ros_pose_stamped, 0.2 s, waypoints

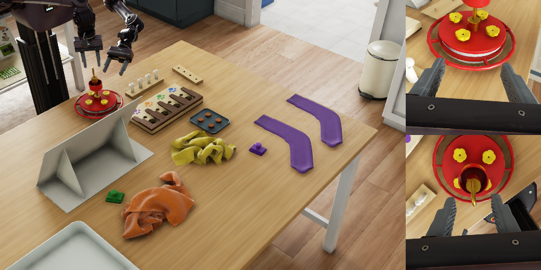R 456 -86 1028, 0 0 -100, -63 -77 0, 45. L 394 62 894, 34 -85 -41, -93 -38 0, 72. Base. Camera 1961 -1112 2112, -50 58 -64, 76 65 0
right_pose: {position: {x: 0.4557, y: -0.0864, z: 1.0276}, orientation: {x: 0.942, y: -0.336, z: 0.002, w: 0.000}}
right_gripper: {position: 0.0451}
left_pose: {position: {x: 0.3938, y: 0.0619, z: 0.8943}, orientation: {x: 0.696, y: -0.468, z: 0.451, w: 0.305}}
left_gripper: {position: 0.0725}
base: {forward: 0.0000, left: 0.0000, turn_left: 0.000}

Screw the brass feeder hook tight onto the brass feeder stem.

right_pose: {position: {x: 0.4554, y: -0.0869, z: 1.0930}, orientation: {x: 0.941, y: -0.338, z: 0.001, w: 0.001}}
right_gripper: {position: 0.0522}
left_pose: {position: {x: 0.3945, y: 0.0616, z: 0.8942}, orientation: {x: 0.698, y: -0.465, z: 0.455, w: 0.299}}
base: {forward: -0.0001, left: 0.0003, turn_left: 0.000}
